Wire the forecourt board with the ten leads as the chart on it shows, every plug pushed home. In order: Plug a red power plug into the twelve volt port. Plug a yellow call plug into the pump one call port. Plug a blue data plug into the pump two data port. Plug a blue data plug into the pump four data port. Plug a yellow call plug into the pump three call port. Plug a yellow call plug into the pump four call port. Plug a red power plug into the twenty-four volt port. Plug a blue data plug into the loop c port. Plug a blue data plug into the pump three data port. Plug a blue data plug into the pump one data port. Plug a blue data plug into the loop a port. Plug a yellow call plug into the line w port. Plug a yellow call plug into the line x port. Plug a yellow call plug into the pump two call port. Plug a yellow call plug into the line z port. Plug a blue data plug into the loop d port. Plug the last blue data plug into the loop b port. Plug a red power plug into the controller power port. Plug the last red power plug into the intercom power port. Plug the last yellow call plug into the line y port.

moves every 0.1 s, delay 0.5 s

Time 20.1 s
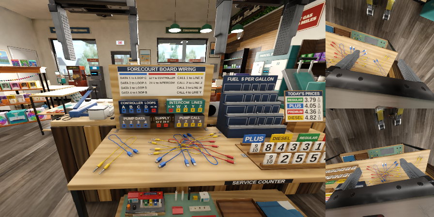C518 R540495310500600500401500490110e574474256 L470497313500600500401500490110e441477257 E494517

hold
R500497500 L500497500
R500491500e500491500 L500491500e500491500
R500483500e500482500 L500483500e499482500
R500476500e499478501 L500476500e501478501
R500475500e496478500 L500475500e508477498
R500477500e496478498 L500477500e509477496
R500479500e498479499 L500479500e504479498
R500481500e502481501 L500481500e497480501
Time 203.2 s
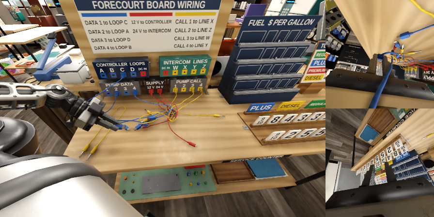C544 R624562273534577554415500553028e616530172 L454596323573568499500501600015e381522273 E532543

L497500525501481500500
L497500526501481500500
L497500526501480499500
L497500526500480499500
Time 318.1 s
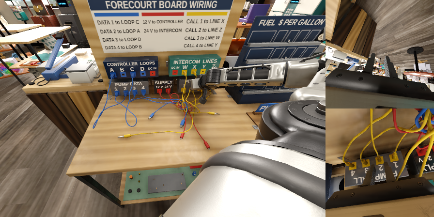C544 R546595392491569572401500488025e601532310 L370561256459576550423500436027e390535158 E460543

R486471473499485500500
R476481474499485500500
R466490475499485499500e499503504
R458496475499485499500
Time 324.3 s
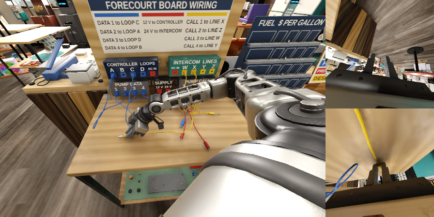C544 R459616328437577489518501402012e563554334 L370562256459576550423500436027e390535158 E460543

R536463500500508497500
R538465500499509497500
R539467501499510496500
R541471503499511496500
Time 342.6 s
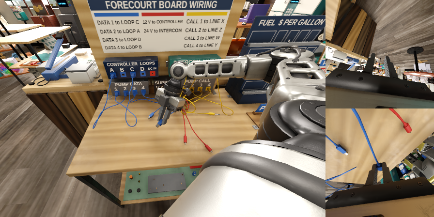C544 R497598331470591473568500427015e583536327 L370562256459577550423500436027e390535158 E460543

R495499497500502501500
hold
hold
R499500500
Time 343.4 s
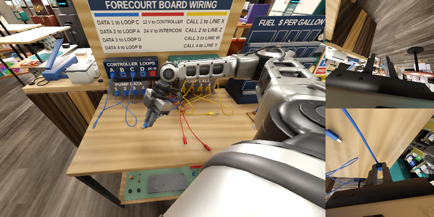C544 R485595326463590475556500417015e576537331 L370562256459576550423500436027e390535158 E460543

R499499501500501500500
R498497503500504500500
R498496505500508501500
R497493507499512501500
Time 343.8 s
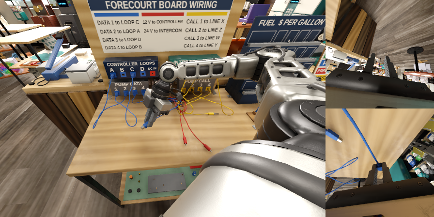C544 R484595326463590475556500417015e576537332 L370562256459576550423500436027e390535158 E460543

R496491510499515501500
R495490512500517502500
R495490512500518502500
R496489512500519501500
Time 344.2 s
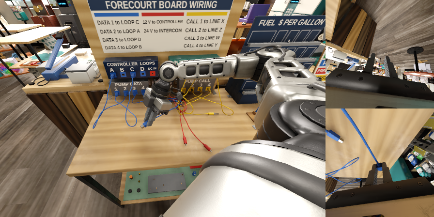C544 R484594327462590477552500415015e576537332 L370562256459576550423500436027e390535158 E460543

R496489512500519501500
R495490512500518502500
R495490513500518502500
R495489513500519502500
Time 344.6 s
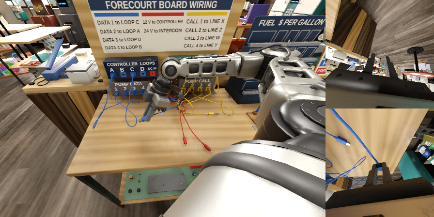C544 R482591331456589485532500405015e578536331 L370562256459576550423500436027e390535158 E460543

R496489514501519502500
R497490515501518501500
R497490516501518501500e497495503
R497490517501519502500e495494503
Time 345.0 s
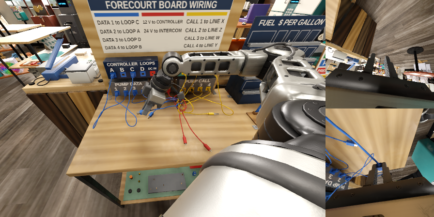C544 R481587335453588496508500400015e579536330 L370562256459576550423500436027e390535158 E460543

R497490517501519502500
R498490518501518502500
R498489518501518501500
R498489518501519501500
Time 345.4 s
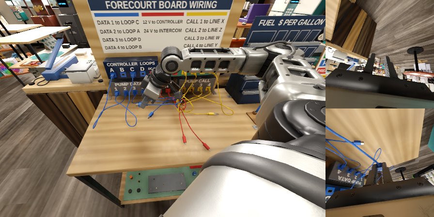C544 R479582342452587511477500403015e578535331 L370562256459576550423500436027e390535158 E460543

R497490518501519502500
R497490518502519502500
R498489518502519501500
R498489518502519501500
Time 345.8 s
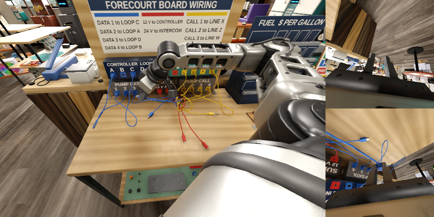C544 R478579348454585523454500411015e576533332 L370562256459576550423500436027e390535158 E460543

R498490518502518501500
R498490521502518501500
R498489523502519501500
R497490526503519501500e479494506
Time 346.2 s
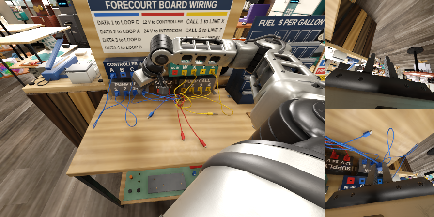C544 R477574356461584538429499429015e571532334 L370562256459576550423500436027e390535158 E460543

R497490528503519501500e480493505 Le500499500
R498491529503518501500
R498491528503517500500
R498492527503515500500
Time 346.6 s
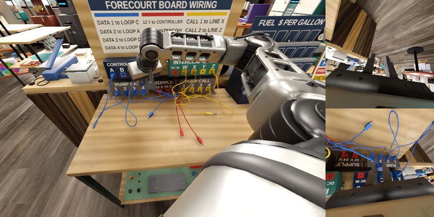C544 R476570364472583549413500451015e564531337 L370562256459576550423500436027e390535158 E460543

R498494525503512500500
R499497519502508500500
R500499513
R500499508
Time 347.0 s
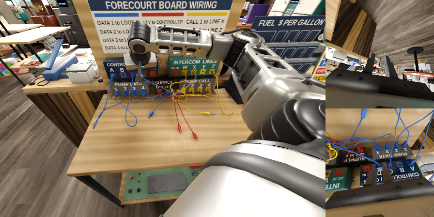C544 R475567374484581557404500473015e556529339 L370562256459577550423500436027e390535158 E460543

hold
R499500501
R499500500500501500500
hold
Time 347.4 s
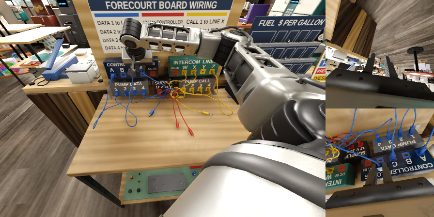C544 R474565385495579562400500491015e548529340 L370562256459576550423500436027e390535158 E460543

hold
hold
R500500500
R500502500
